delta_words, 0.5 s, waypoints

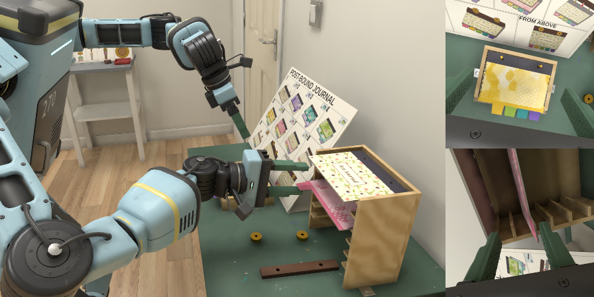R 145 382 592, 98 13 15, -13 99 -1, 48. L 33 345 802, 40 91 6, 15 0 -99, 110. Base. Camera 543, -2 46 89, 100 3 0

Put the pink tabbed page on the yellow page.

R right 1 close 40 L right 0 B500500500
